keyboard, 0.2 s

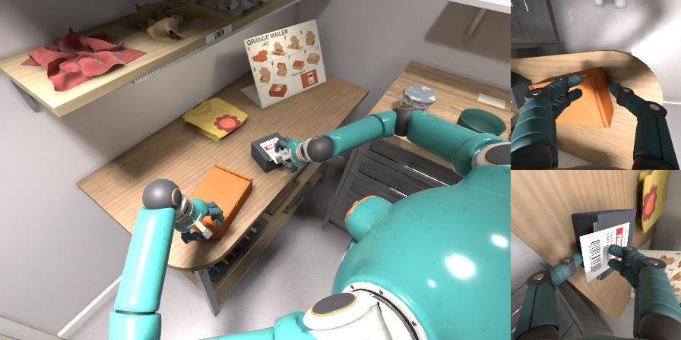R 109 698 670, -33 74 59, -37 -68 64, 36, tips 0 -27 145, 12 26 146, -12 26 147. L -119 665 367, 25 94 23, -69 34 -64, 39, tips 0 29 145, 12 -27 146, -12 -28 146. Base. Camera 1582, 1 76 65, 100 -2 0

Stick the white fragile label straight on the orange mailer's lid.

R> x10 thumb 0 3 0 index 0 -3 0 middle 0 -3 0
